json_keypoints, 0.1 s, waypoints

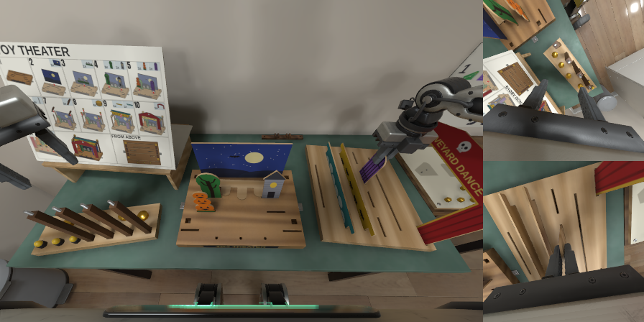R 443 -409 119, -1 -1 -100, -9 -100 1, 7. L 289 330 286, 0 0 -100, -71 70 0, 60. Base. Head 0 52. Camera 115 0 531, 61 0 -79, 0 -100 0
{"right": {"points": [443.7, -408.7, 238.5, 444.0, -396.0, 118.5, 441.6, -422.6, 118.6]}, "left": {"points": [289.6, 330.2, 405.9, 261.2, 358.4, 286.0, 317.7, 302.3, 285.9]}, "base": [0.0, 0.0, 0.000], "head": [0.001, 0.909]}

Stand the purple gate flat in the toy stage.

{"right": {"points": [443.6, -409.5, 239.3, 443.6, -399.2, 119.3, 441.9, -419.1, 119.3]}, "left": {"points": [289.2, 330.8, 406.3, 260.8, 359.0, 286.4, 317.3, 302.9, 286.3]}, "base": [0.0, 0.1, 0.000], "head": [-0.005, 0.896]}
